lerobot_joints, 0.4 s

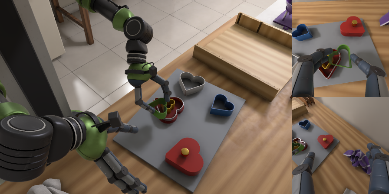R joints 14 5 98 54 -103 35, 583 -190 230, 62 34 -70, 57 -82 11, 126, tips 0 -75 146, 12 74 147, -12 74 147. L joints -12 -10 93 47 -57 50, 513 62 96, 67 -12 -73, -29 -95 -11, 48, tips 0 33 145, 12 -27 146, -12 -37 147. Torso joints 818. Camera 721 -383 709, -32 56 -77, 86 50 0
{"right_j1.pos": 14.5, "right_j2.pos": 5.5, "right_j3.pos": 98.2, "right_j4.pos": 54.4, "right_j5.pos": -103.2, "right_j6.pos": 34.9, "right_grip.pos": 100, "right_thumb_x.pos": 0.0, "right_thumb_y.pos": -74.9, "right_thumb_z.pos": 145.6, "right_index_x.pos": 11.5, "right_index_y.pos": 73.6, "right_index_z.pos": 146.7, "right_middle_x.pos": -11.5, "right_middle_y.pos": 73.6, "right_middle_z.pos": 146.7, "left_j1.pos": -12.1, "left_j2.pos": -9.9, "left_j3.pos": 93.4, "left_j4.pos": 47.1, "left_j5.pos": -57.4, "left_j6.pos": 50.1, "left_grip.pos": 38, "left_thumb_x.pos": 0.0, "left_thumb_y.pos": 33.0, "left_thumb_z.pos": 145.1, "left_index_x.pos": 11.5, "left_index_y.pos": -27.0, "left_index_z.pos": 145.8, "left_middle_x.pos": -11.5, "left_middle_y.pos": -36.5, "left_middle_z.pos": 146.8, "t1.pos": 818.3}

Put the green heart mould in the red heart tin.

{"right_j1.pos": 14.4, "right_j2.pos": 5.5, "right_j3.pos": 98.2, "right_j4.pos": 54.3, "right_j5.pos": -103.2, "right_j6.pos": 34.9, "right_grip.pos": 100, "right_thumb_x.pos": 0.0, "right_thumb_y.pos": -74.8, "right_thumb_z.pos": 145.6, "right_index_x.pos": 11.5, "right_index_y.pos": 73.6, "right_index_z.pos": 146.8, "right_middle_x.pos": -11.5, "right_middle_y.pos": 73.6, "right_middle_z.pos": 146.8, "left_j1.pos": 1.6, "left_j2.pos": -4.0, "left_j3.pos": 87.6, "left_j4.pos": 51.5, "left_j5.pos": -83.2, "left_j6.pos": 26.7, "left_grip.pos": 26, "left_thumb_x.pos": 0.0, "left_thumb_y.pos": 28.4, "left_thumb_z.pos": 145.0, "left_index_x.pos": 11.5, "left_index_y.pos": -27.2, "left_index_z.pos": 146.1, "left_middle_x.pos": -11.5, "left_middle_y.pos": -28.1, "left_middle_z.pos": 145.8, "t1.pos": 818.3}
